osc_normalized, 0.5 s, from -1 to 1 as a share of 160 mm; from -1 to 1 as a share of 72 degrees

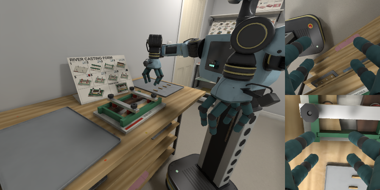R 371 -225 156, 1 0 -100, 53 -85 0, 44, tips 19 -30 131, 19 29 131, -19 30 131, -19 -30 131. L 393 238 171, 0 0 -100, 98 -22 0, 56, tips 19 36 131, 19 -36 131, -19 -36 131, -19 36 131. Base. Camera 712 420 376, -37 -84 -39, -92 39 4

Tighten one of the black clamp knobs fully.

[-0.106, -0.435, 0.134, 0.000, 0.000, 0.000, 0.20, 0.000, 0.000, 0.000, 0.000, 0.000, 0.000, 0.000, 0.000, 0.000, 0.000, 0.000, 0.000, -0.001, -0.003, 0.001, 0.000, 0.000, 0.000, -0.01, 0.000, 0.000, 0.000, 0.000, 0.000, 0.000, 0.000, 0.000, 0.000, 0.000, 0.000, 0.000, 0.000, 0.000, 0.000]
